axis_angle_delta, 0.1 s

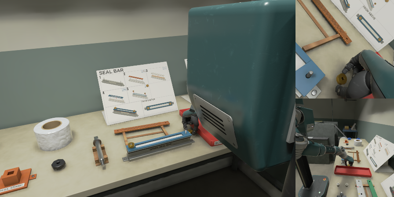R 530 -135 16, -1 2 -100, 95 32 0, 19, tips 15 23 125, 15 68 126, 7 45 64, -10 43 57, -22 41 52. Camera -214 289 526, 89 -27 -37, -31 -95 -5

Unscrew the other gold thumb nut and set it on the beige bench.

position: 0.0 0.0 0.0; gripper: 2.1; thumb: 0.0 -0.1 0.0; index: 0.0 0.2 0.0; middle: 0.0 0.0 0.6; ring: 0.0 -0.3 0.4; little: 0.1 -0.2 0.4
